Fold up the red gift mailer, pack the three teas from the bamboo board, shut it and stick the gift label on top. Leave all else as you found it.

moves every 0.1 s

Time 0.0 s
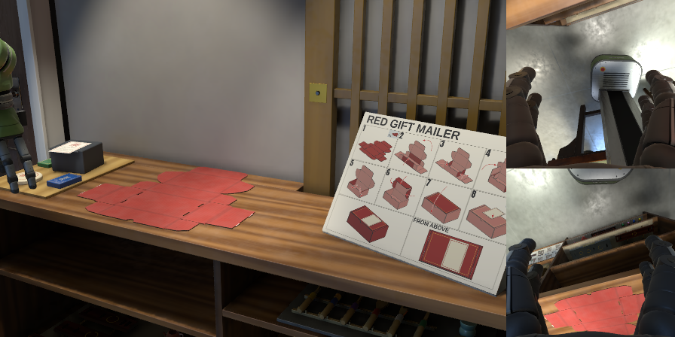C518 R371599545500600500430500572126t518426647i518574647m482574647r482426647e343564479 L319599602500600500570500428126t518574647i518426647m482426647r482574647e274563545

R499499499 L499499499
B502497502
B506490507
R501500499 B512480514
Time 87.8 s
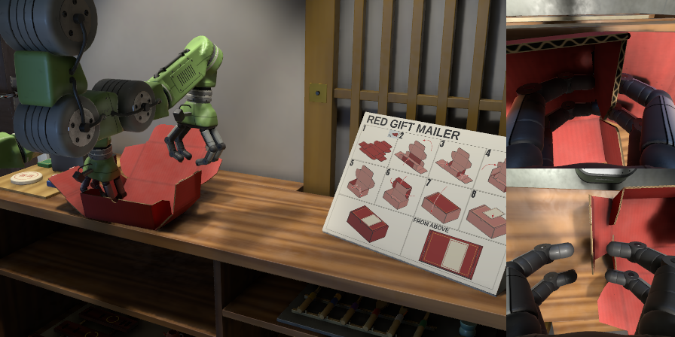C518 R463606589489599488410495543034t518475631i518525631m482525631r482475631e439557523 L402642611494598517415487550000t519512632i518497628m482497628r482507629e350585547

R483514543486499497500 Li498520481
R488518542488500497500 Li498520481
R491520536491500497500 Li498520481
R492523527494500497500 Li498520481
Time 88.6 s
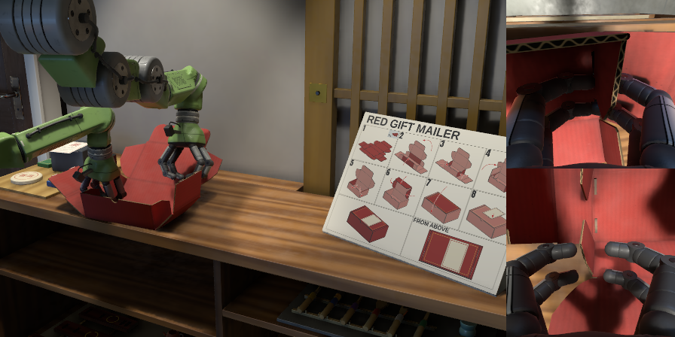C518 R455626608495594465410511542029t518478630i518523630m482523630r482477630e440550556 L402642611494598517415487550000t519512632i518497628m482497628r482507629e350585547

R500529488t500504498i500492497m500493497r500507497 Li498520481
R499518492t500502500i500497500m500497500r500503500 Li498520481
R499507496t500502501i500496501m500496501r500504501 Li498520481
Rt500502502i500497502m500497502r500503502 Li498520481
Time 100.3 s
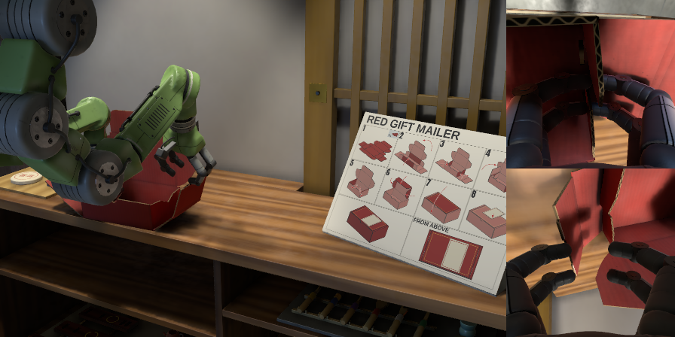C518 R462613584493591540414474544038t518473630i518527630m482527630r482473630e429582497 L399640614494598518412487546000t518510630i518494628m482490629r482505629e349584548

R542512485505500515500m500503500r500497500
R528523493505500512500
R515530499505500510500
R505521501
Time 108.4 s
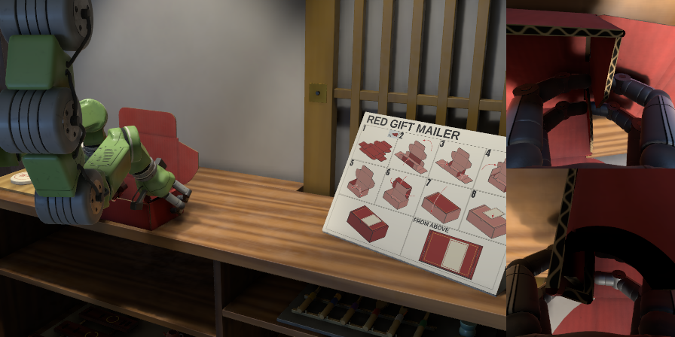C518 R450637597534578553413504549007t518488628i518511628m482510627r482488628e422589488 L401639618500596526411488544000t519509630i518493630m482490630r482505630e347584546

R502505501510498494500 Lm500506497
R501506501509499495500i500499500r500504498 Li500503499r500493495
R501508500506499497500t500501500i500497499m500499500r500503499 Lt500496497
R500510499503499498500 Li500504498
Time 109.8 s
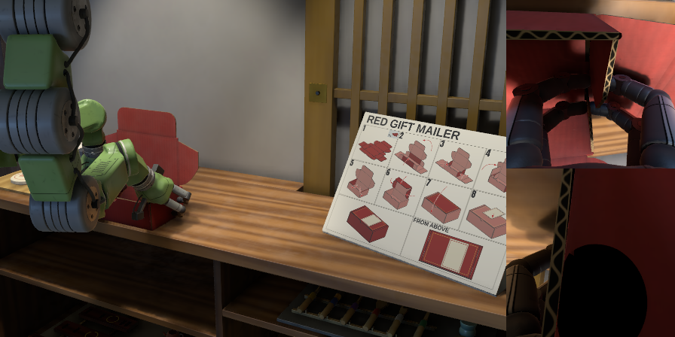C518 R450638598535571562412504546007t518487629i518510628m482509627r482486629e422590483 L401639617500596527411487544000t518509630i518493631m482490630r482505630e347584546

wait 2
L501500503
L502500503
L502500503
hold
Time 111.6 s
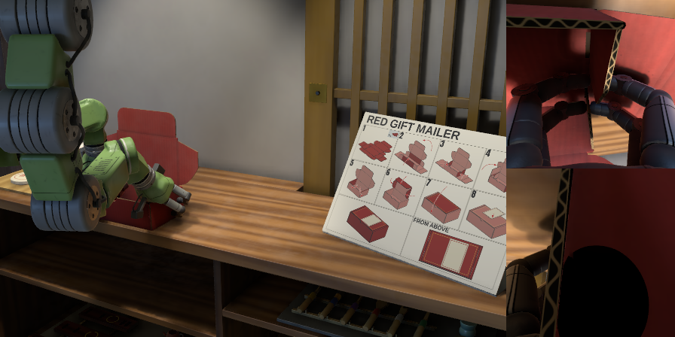C518 R450639598534572560412502548005t518488629i518509628m482509627r482487628e421590483 L401639618500596527411487544002t518510630i518492631m482488630r482506630e348584546

R499496498 L500484494t500509500i500490500m500492500r500512500
R499497499t500508495i500489493m500489494r500515492 L499470491t500511501i500489500m500491501r500516500
R499499499501500500500t500506496i500492494m500492495r500512494 L499463489t500507500m500494500r500512500
L499463490499500499500t500503500r500505500
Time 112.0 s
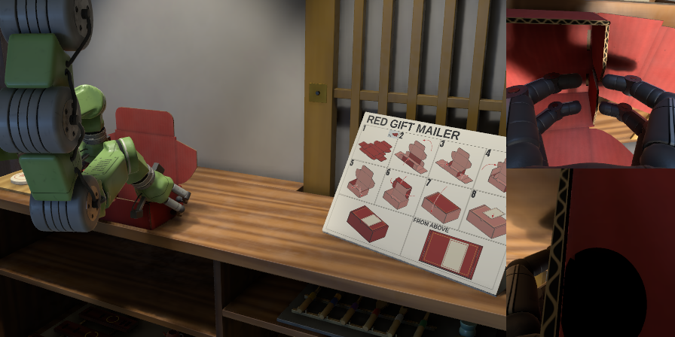C518 R449638598535571561412502548005t518488629i518509628m482509627r482488629e421590483 L401628615500596527411487544022t518520631i518482631m482481631r482520630e347581545

R502499499i500491494 L498468493495501496500t500499500i500498500
R504499498 L496474497490502491500t500499500r500499500
R506500496m500491495 L490482504486502487500
R508500494 L481490511485502485500
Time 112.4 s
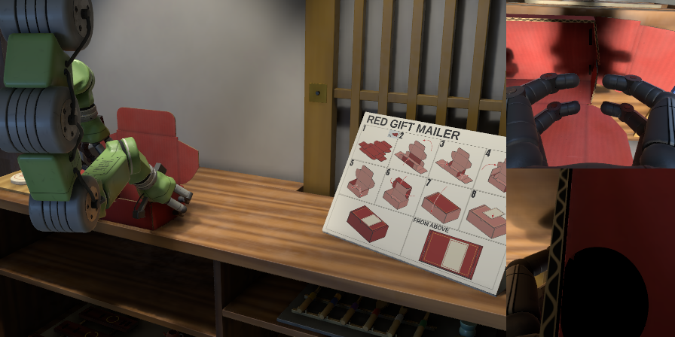C518 R451638597534571561412501548005t518488629i518509628m482509627r482488629e421590482 L400617613512598515412504547023t518520630i518480631m482480630r482520630e346577546

R510499494 L467497519488502486500
R510499494 L454502526491501488500
R506500495 L447505529493500489500
R502500497 L445506529495500490500
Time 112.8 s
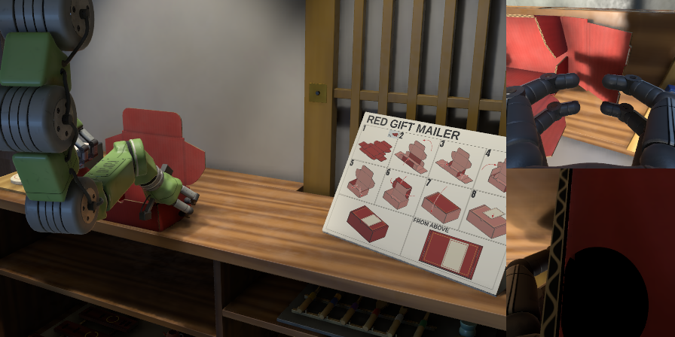C518 R455638595534571561412501548005t518488629i518509628m482509627r482488629e421590480 L383617623532595500416528546023t518519630i518480631m482480630r482520630e341576552

L461504520497500494500
L483501508499500498500
hold
hold
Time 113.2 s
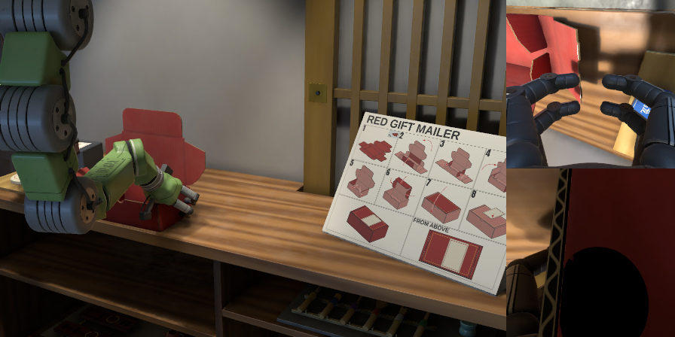C518 R455638595534571561412501548005t518488629i518509628m482509627r482488629e421590480 L373618629538593497418535546023t518519630i518480631m482480630r482520630e338575555

hold
L500500499
R500500500
R500500501
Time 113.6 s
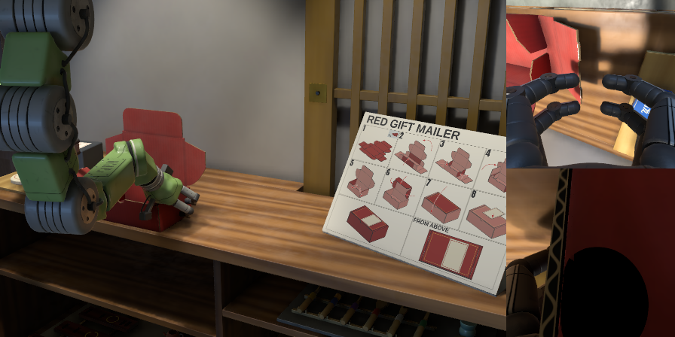C518 R455638595535571561412501548005t518488629i518509628m482509627r482488629e421590480 L373618629537593497418534546023t518519630i518480631m482480630r482520630e338575555

R500500500
hold
hold
Rr500511494 L488521504495499492500
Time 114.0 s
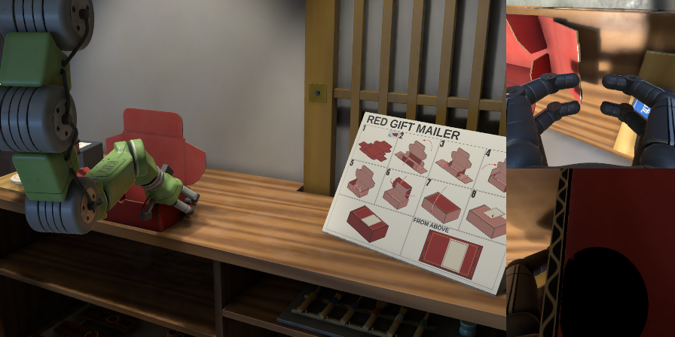C518 R455638595534571561412501548005t518488629i518509628m482509627r482488629e421590480 L373619629538592497418535546023t518519630i518480631m482480630r482520630e338575555

L478541507491499484500t500503500i500498500m500498500r500502500
L486542503492499485500
Ri500490493m500490495r500512494 L503530495496499491500i500497500m500497500r500503500
Ri500491494m500491495r500511494 L515511489500499498500t500505500i500494500m500494500r500506500
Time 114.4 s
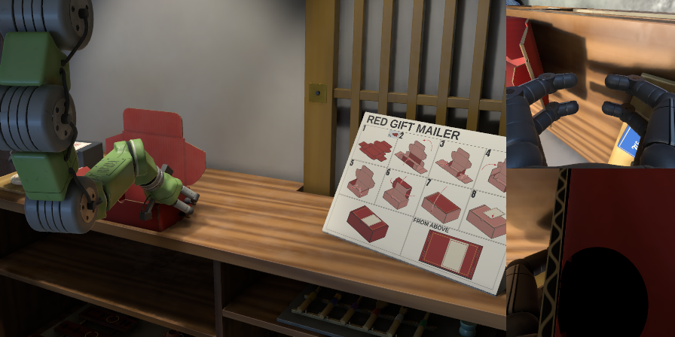C518 R455638595535571561412502548005t518488629i518509628m482509627r482488629e421590480 L370634629554583488426554540028t518522630i518478631m482478630r482522630e335579560

L520493487503500504500t500502500i500497500m500498500r500502500
L519480487506500512500t500507500i500492499m500494500r500506500
L517474488509500516500t500501500i500497499m500499500r500501500
L519476488508500515500t500506500i500493500m500493500r500506500
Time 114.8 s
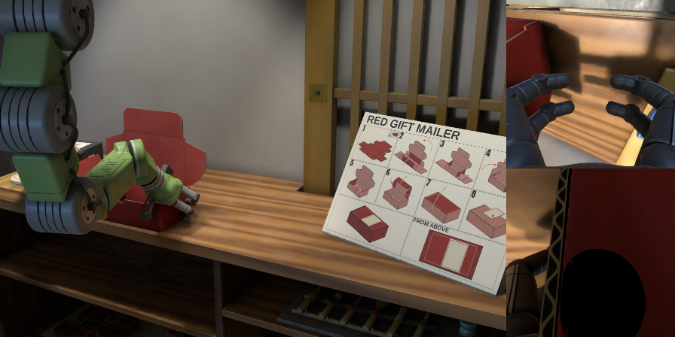C518 R455638595534571561412501548005t518488629i518509628m482509627r482488629e421590480 L378626624539592497418536544040t518528630i518472630m482473630r482527630e338579552

L522483487506500511500r500505500e507499490
L525489486504500507500e506501493
L527493485e505500495
L527496485500500501500e505499496
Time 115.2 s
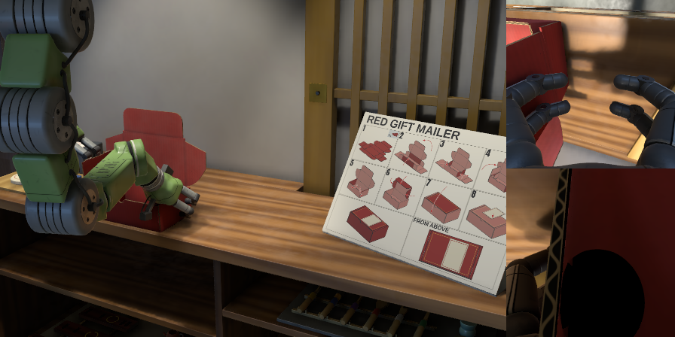C518 R455638595534571561412501548005t518488629i518509628m482509627r482488629e421590480 L388622619530595502415526545048t518532630i518468631m482468630r482532630e341578548

L527498485500500501500e505499497
L526499485501501502500e505500497
L524501485502501504500e506501497
L524503486504500506500
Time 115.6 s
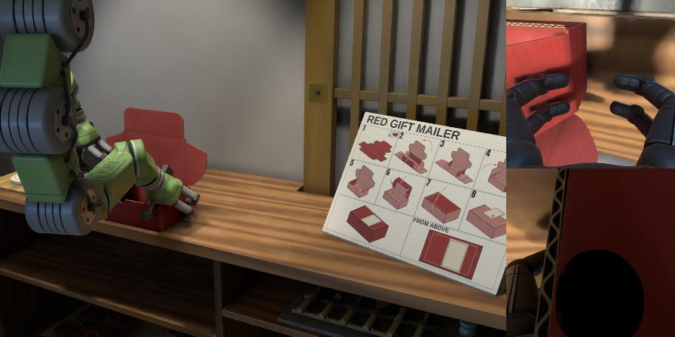C518 R455638595534571561412501548005t518488629i518509628m482509627r482488629e421590480 L399622613525597504414520547046t518532630i518469630m482468630r482532630e343578547

Rt501507495i500489492m500489494r500513493 L524504486506500509500
Rt501509494i500487490m500487492r500515491 L521507488508500513500i500497501
Rt500510493i500485489m500486491r500517490 L517512491510500515500
L512516497513500512500i500496502
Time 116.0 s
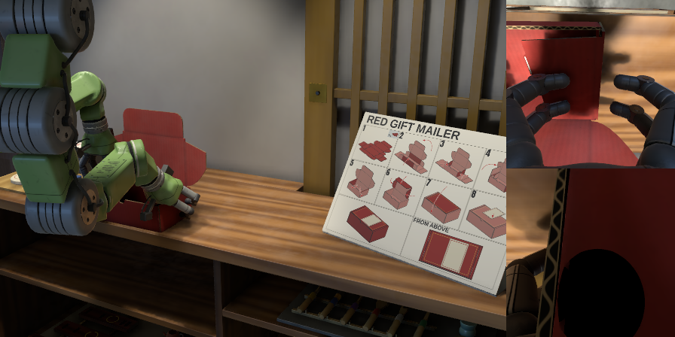C518 R455638595534571561412501548005t518488629i518509628m482509627r482488629e421590480 L407626609506598516412498548046t518532630i518470630m482468630r482532630e348579546

L506519503516500508500t500498500i500501502m500503500r500497500
L502517508516501501500i500502500r500497499
L500515510515502495500t500494499i500511497m500511497r500490497
Rt501506496i500490493m500490495r500512494 L498513511513502492500t500488496i500520493m500519493r500481493
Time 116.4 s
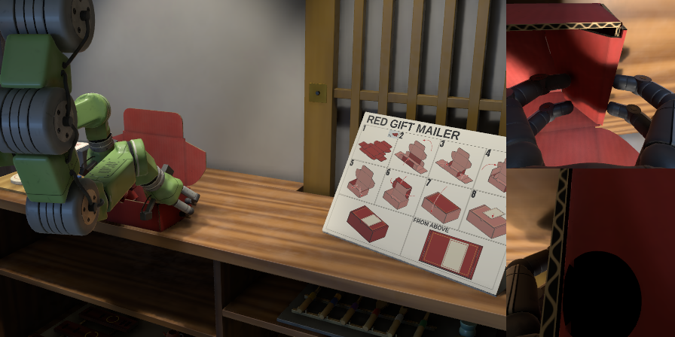C518 R455638595534571561412501548005t518488629i518509628m482509627r482488629e421590481 L409633613507593537413488547038t518528630i518474629m482475629r482526629e346583542

Rt501507495i500489492m500489494r500513493 L498511511512501491500t500492497i500514496m500513495r500487496
Rt500508494i500487490m500487492r500515491 L498510509509501492500t500495499i500508499m500506499r500493499
Rt500510493i500485488m500486490r500517489 L499508507507501493500t500497500i500505500m500502501r500495500
L498509506506501494500t500497500i500506501m500502501r500494500
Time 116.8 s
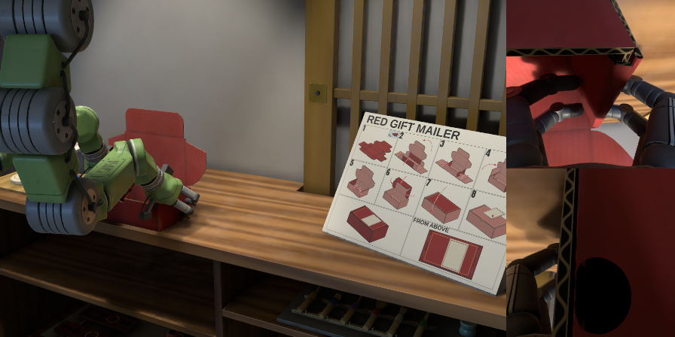C518 R455638595535572560413501549005t519489629i518509628m482509628r482488629e421590481 L410635617517586548412492547022t518519628i518481626m482485626r482518627e341587538

L498509506506501495500t500497500i500507500m500503500r500493499
L498510506506501496500t500497499i500508499m500503499r500493498
Rt499509494 L497511506505501496500i500510499m500503499r500492497
L497510505t500497499i500511498m500503499
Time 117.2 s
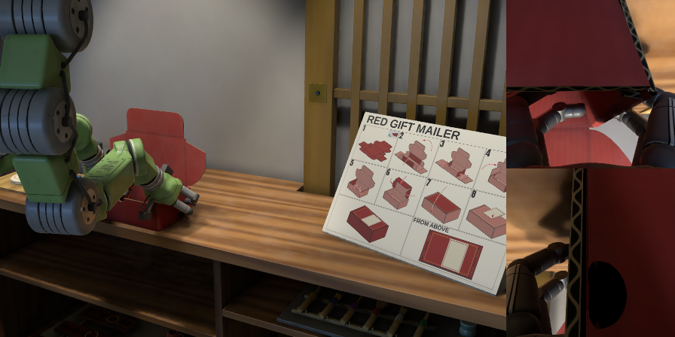C518 R455638595535572560413501549005t519489629i518510628m482509628r482488629e421590481 L410636618524581553412496547022t518518627i518480625m482487626r482517627e338588535

Lt500497499m500504499r500491497
L496509504501501501500t500496499i500512499m500505498
L496508504i500512498r500490496
L497508503t500495499i500513498m500506498r500489496
L497507503t500495498i500514497m500506497r500489495
Lm500507497r500488495
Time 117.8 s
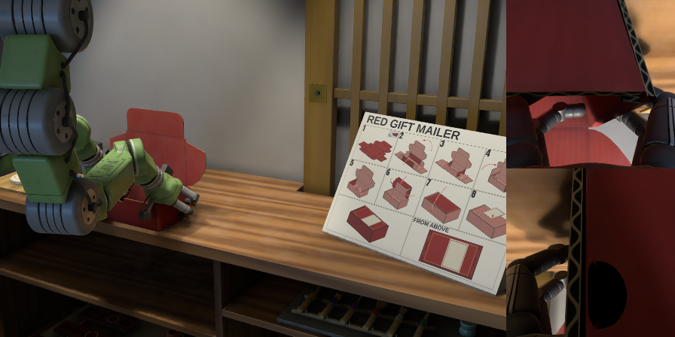C518 R455638595535572560413501549005t518489629i518510628m482509628r482488629e421590481 L410636619525581553412496547020t518517627i518481625m482487626r482517627e337588535

Lt500494497i500515496m500508496
Li500516496m500509495r500487494
L497506503i500517495r500486493
hold
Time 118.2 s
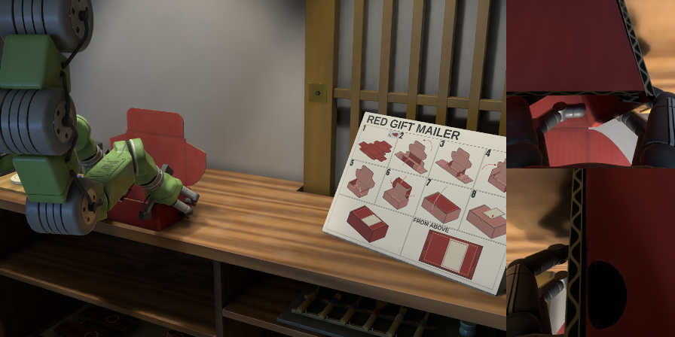C518 R455638595535572560413501549005t518489629i518510628m482509628r482488629e421590481 L410636619525581553412496547020t518517627i518481625m482488626r482517627e337588535

Lt500494497
Lm500509495
hold
Li500513496m500508496
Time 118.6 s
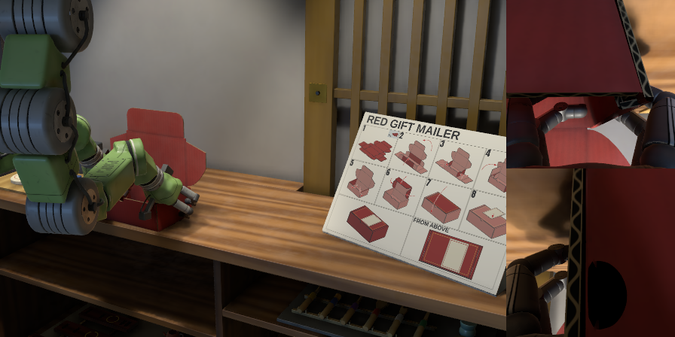C518 R455638595535572560413501549005t518489629i518510628m482509628r482488629e421590481 L410636619525581553412496547013t518516626i518486624m482489624r482515626e337588535

Li500511497r500487494
Lt500496499m500507498r500488495
Li500508498
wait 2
L498504501
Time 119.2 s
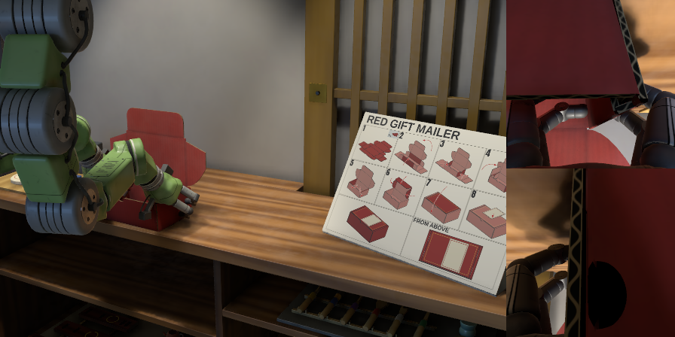C518 R455638595535572560413501549005t518489629i518510628m482509628r482488629e421590481 L410636619525581554412496547011t518515626i518488624m482490624r482514626e337588535

L498503501
L499501501i500508497
L499500501
L499499500
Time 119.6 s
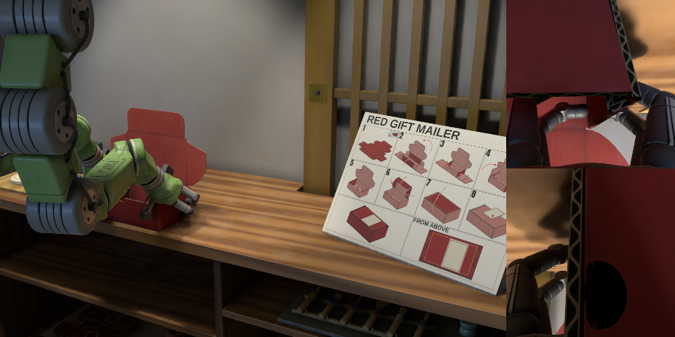C518 R455638595535572560413501549005t518489629i518510628m482509628r482488629e421590481 L410636619524581554412495547007t518513626i518490625m482490625r482513626e337588535

L499497500
Lt500489497i500513495m500514495r500483493
hold
Li500514494m500515494r500483492
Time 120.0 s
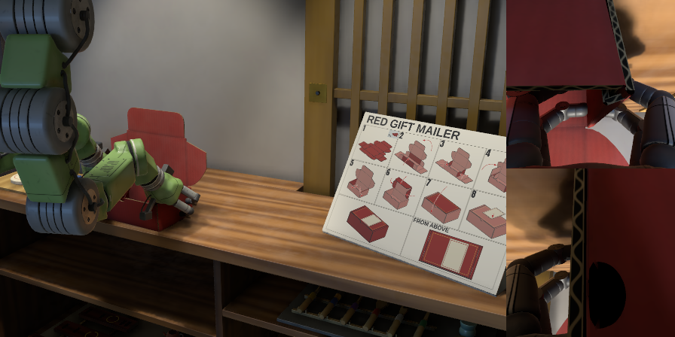C518 R455638595535571561413501549005t518489629i518510628m482509628r482488629e421590481 L410635619524581554412495548005t518511628i518490627m482490627r482511628e337588534

Li500515491m500516491r500483490
Lr500483489
hold
Li500515490
hold
Rt501507495i500485489m500486491r500516490 Lt501491495i500514491m500514492r500484490
R499500499500499499500t501505497i500489492m500490493r500513493 L500503502504500498500t501494497i500510494m500510495r500487493
R499500499500500498500t500503498i500491494m500493495r500510495 L501506503508501495500t500496497i500508495m500507496r500490494
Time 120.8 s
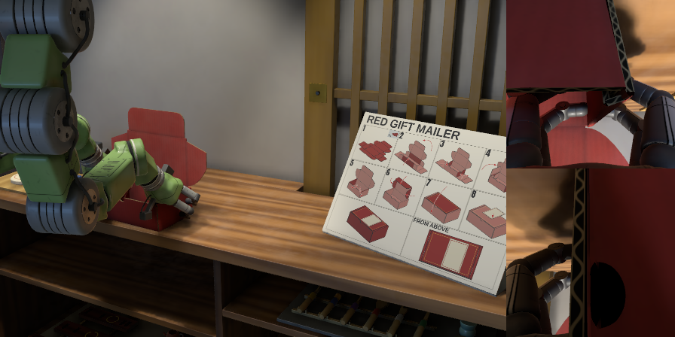C518 R456638595535572560413501549005t519489629i518510628m482509628r482488629e421590481 L410636620526579555412495548005t519512628i518490627m482490628r482511628e336589534

R499501499500500497500t500501499i500493495m500495496r500508496 L500509503509502494500t500497498i500506497m500506497r500492495
R498502500501499497500i500494496m500496497r500507497 L499512503509502494500t500498500i500505499m500505498r500493496
R499504501502499498500t500500499i500495497m500497498r500506497 L499514502506501496500t500499501i500504500m500504498r500494497
R499507501503499498500i500495496m500498498 L499515501504500498500i500503499m500503499r500495498
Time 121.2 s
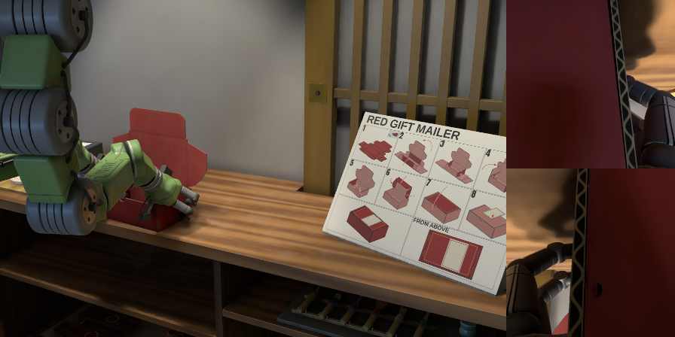C518 R455638595537571560413503550006t519488629i518510628m482509627r482487629e421590481 L411637621534570563413497550006t518512628i518490627m482490628r482512628e332590530

R499510500504499497500t499500500i500496497m500499499r500506497 L499515501503500499500t500499500i500503499m500504498
R500513500504499497500 L498518501502501499500i500502500m500502499r500496499
R500515500504500497500t500501499i500499499r500506497 L498519501502500499500
R500516500i500499500 L498520501503500499500r500496499
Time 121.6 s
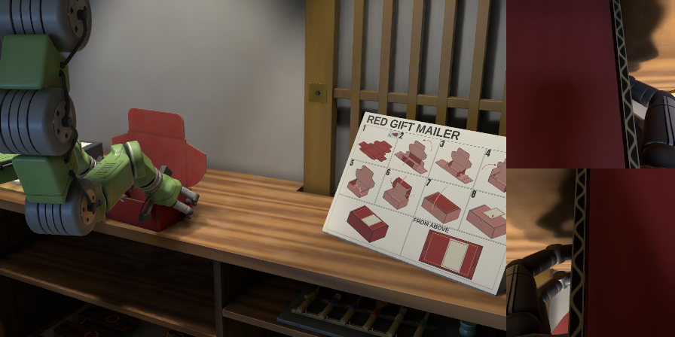C518 R455638595537570561413503549007t518487629i518509627m482508627r482486630e421590482 L411638621534569564413496549006t518513629i518491627m482490627r482512628e332590531

R501516500504500496500m500500501 Lm500501500
hold
R501516500 Li500501500
hold
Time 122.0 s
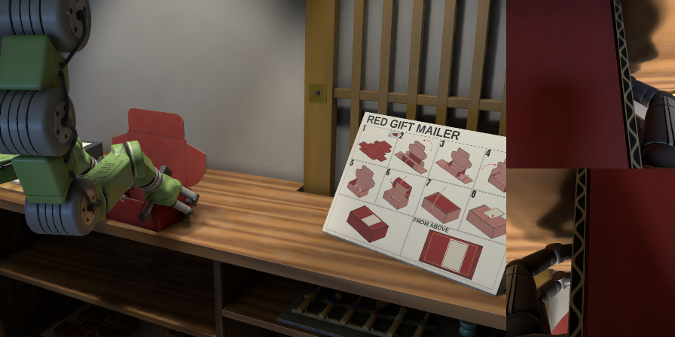C518 R455638595537570561413503549007t518487629i518509628m482508628r482485629e421591482 L411638621533570564413496550006t518513629i518491627m482491627r482513628e333590531

hold
R501512499504502498500t500503498i500497498m500498498r500509496 L498515501t500499499r500497499
R500508499503504499500t500507496i500491494m500492494r500515492 L499512501t500499500i500501500r500499500
R500504500502504499500t500511493i500486491m500487491r500520488 L499509501t500501500i500499500m500499500r500501500
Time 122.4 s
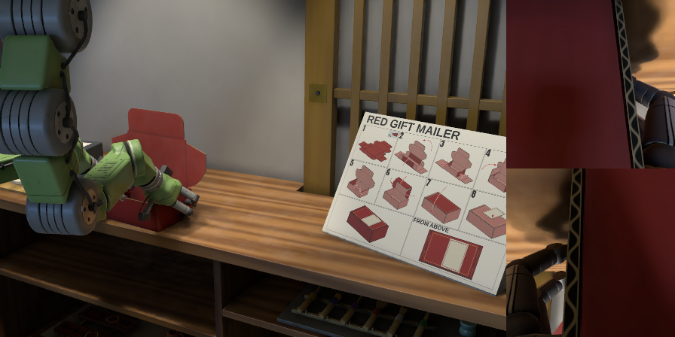C518 R455639595537572559414502551005t518488628i518509627m482508627r482486629e421591482 L411638621533570563413496550007t518514629i518491627m482491627r482514629e333590531

R498500500502503500500i500486491 L499506501t500501500i500498500m500498500r500501500
R498498500501503500500 L500503501t500502500i500497500m500497500r500501500
L500498500t500499500i500499500m500499500r500499500
R499498501 L499482500t500504499i500496500m500496500r500503499
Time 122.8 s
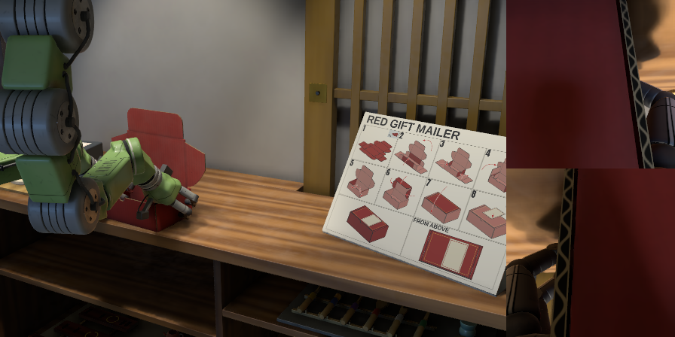C518 R455638595538572558415501553005t519488629i518509628m482508627r482487629e421591482 L411637621534568565413496550011t518516630i518489627m482489627r482516629e332591530

Rr500518489 L498466501t500510501i500488502m500488502r500511501
Rt500509494i500488492m500488493r500516491 L497457501t500518500i500482502m500482502r500519501
Rt500506496i500492495m500492496r500512494 L495457500500500500500t500516505i500479508m500479508r500521509
L485465502495500503500t500513510i500479515m500479515r500519516
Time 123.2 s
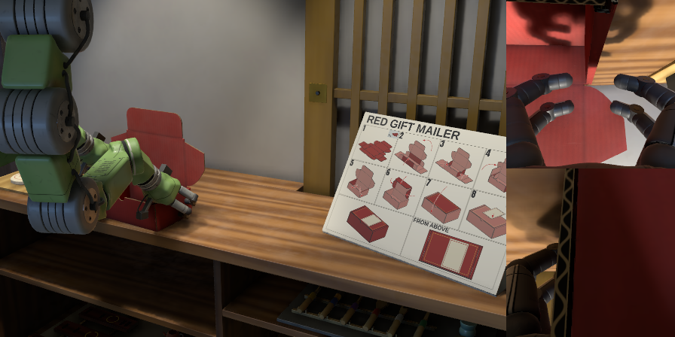C518 R455638595538571559415501553005t519488629i518509628m482509627r482487629e421590482 L409620621534568565413496550049t518534633i518469633m482469633r482536635e331588529

R501500499 L472476504489500506500t500515516i500480516m500481516r500517515
R507500497 L459486505484500509500t500516512i500483510m500483510r500515509
R514499494500499500500 L450492506480501511500t500517506i500483504m500483504r500515503
R522499491500498500500 L446496506478501512500t500514501i500487501m500487501r500511500
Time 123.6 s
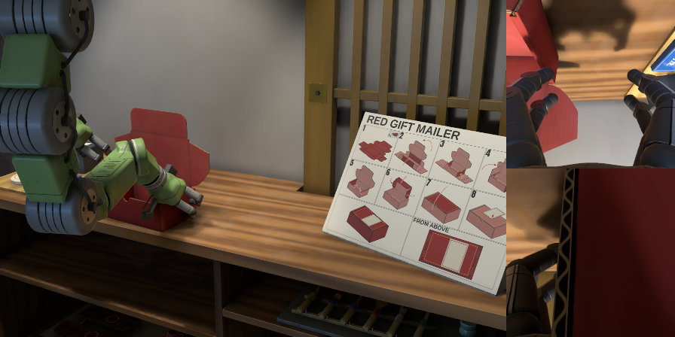C518 R459638593537572559415501552005t519488629i518509628m482509627r482487629e421590481 L391614623525585546414497552092t519554648i518446647m482446647r482556647e334584532

R527500489500498500500 L446496506478501512500i500491500m500491500
R529500488501497500500 L447496506478501513500
R529500488501497499500 L446496507477501513500
R529500488500498499500 L445497507477500513500
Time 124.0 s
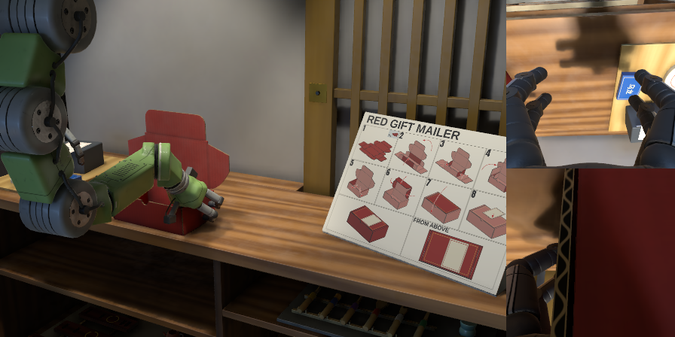C518 R472638589535571561413500549005t519488629i518509628m482509627r482487629e419590480 L368614625510598516416500554104t519560647i518440647m482440647r482560647e339576544

R527500489500498499500 L449496506479500512500
R517499493 L468497503487501508500
L487498501495501504500
R500499498t500507496i500490494m500491495r500513493
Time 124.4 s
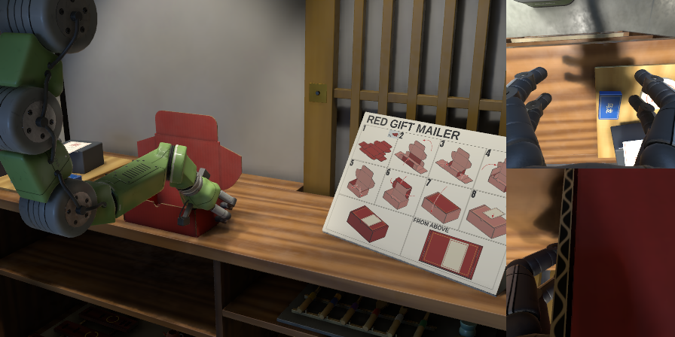C518 R478638587534571562412501547005t519488629i518509628m482509627r482487629e419590481 L356613627501600500416501554104t519561647i518440647m482440647r482560647e340570553

R500500498500500500500t500508495i500488492m500489493r500515492
R500500499t500509494i500487491m500487492r500517490 L500500498
Rt500510493i500486490m500486491r500518489
hold
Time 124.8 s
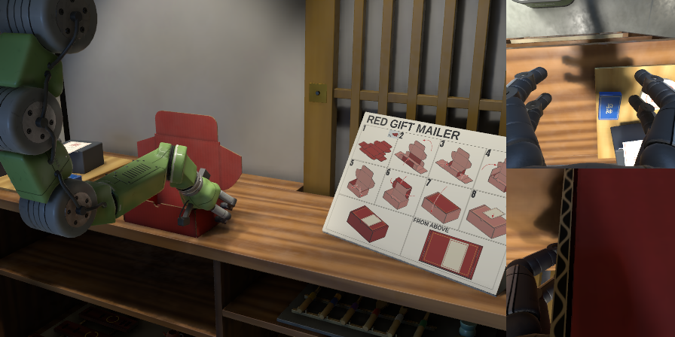C518 R478638586534571561412501547005t519488629i518509628m482509627r482487629e419590481 L357613626500600500416500554104t519561647i518440647m482440647r482560647e340569553

Rt500508494i500488491m500488492r500515491
Rt500506496i500491494m500492495r500512494 L499499498
L499499497
hold
Rt500507495i500490493m500490494r500513493
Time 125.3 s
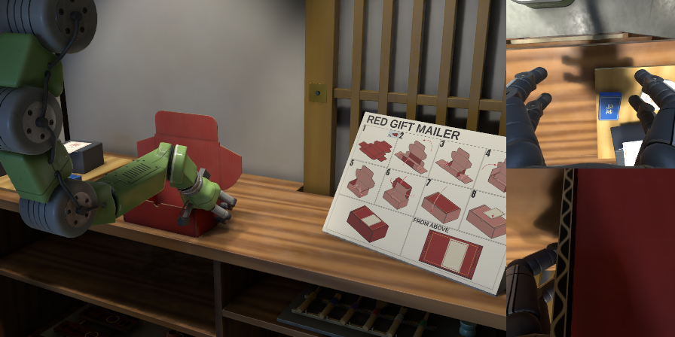C518 R478638586534571561412501547005t519488629i518509628m482509627r482488629e419590481 L356613626500600500416500554104t519561647i518440647m482440647r482560647e340569553

Rt500508494i500488491m500488492r500515491
Rt500510494i500486490m500486491r500517490
Rt499507496i500489493m500489494r500514493 B501502500
Rt499506496i500491494m500491495r500511494 B504509500
L499500499 B510521500
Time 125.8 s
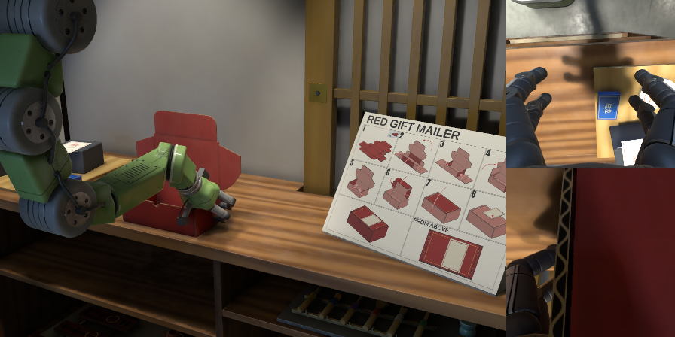C518 R477638588533571562412500547005t518488629i518509628m482509627r482488629e418590482 L355612627500600500416500554104t519561647i518440647m482440647r482560647e339569554

B517534500
B522544500
B525551500
B526554500
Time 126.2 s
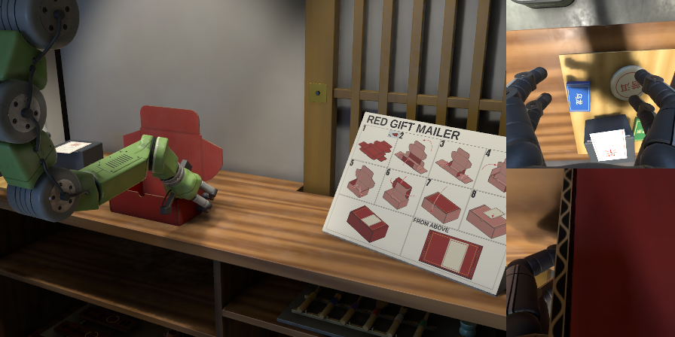C518 R463638607534571561412501547005t518488629i518509628m482509627r482488629e407590498 L342613646500600500416500554105t519561647i518440647m482440647r482560647e327570570

B525552500
B523546501
B519538501
B513526500
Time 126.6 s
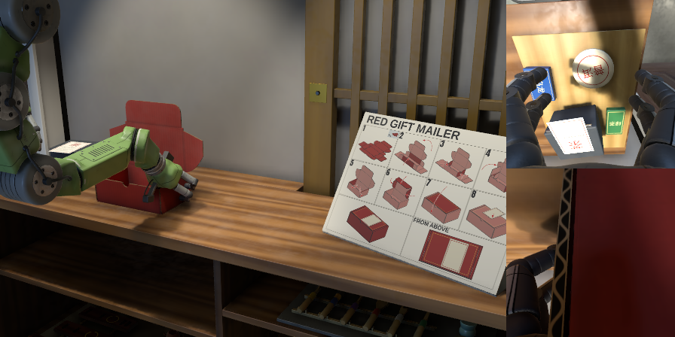C518 R451638624534572561412501547005t518488629i518509628m482509627r482488629e394590516 L329613663500600500416501554105t519561647i518440647m482440647r482560647e314569588

B506513499
hold
hold
Rt501507495i500489493m500490494r500513493
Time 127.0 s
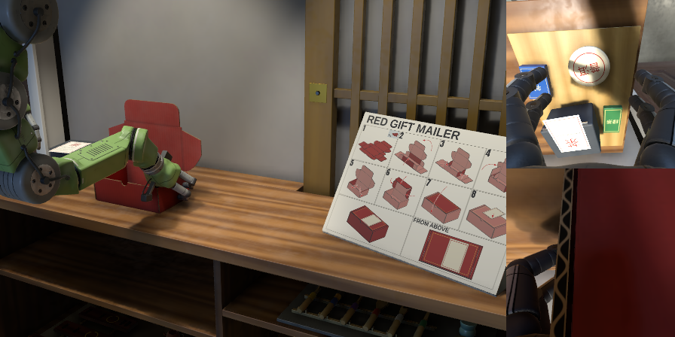C518 R450638624534571562412500547005t518488629i518509628m482509627r482488629e391590519 L329612664500600500416500554105t519561647i518440647m482440647r482560647e312569591

Ri500488492m500489493
Rt500506496i500491494m500491495r500511494
hold
hold
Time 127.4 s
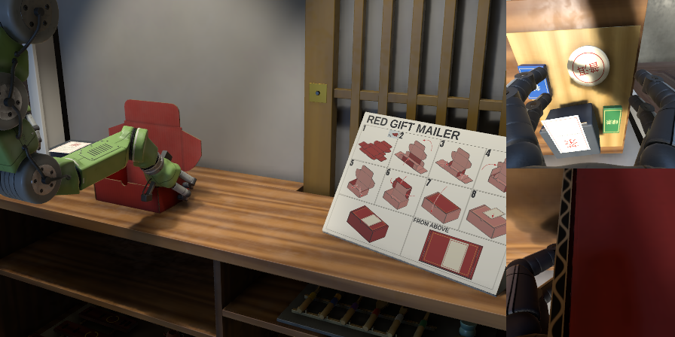C518 R450638625534571561412501547005t518488629i518509628m482509627r482488629e392590519 L329613664500600500416500554105t519561647i518440647m482440647r482560647e312569591

hold
hold
Rt500505497m500492496r500510495 L502506499500498500500
Rt500502499i500496498m500496498r500505498 L503515501500496500500
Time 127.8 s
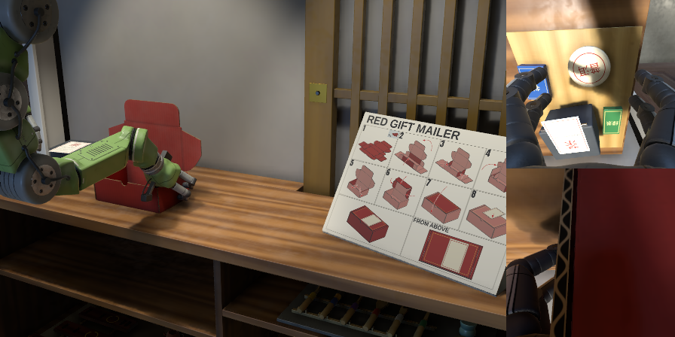C518 R450638625534571561412501547005t518488629i518509628m482509627r482488629e391590519 L329615664500600500415500552105t519561647i518440647m482440647r482560647e312570591

Rt500499500i500500501m500499500r500501500 L503518502500495500500
Ri500501500m500501500r500499500 L503518502501496500500
Rt500498500i500502500m500502500r500498500 L503517501501496500500
R500497499t500501499i500500499m500500499r500500499 L502516500501496500500
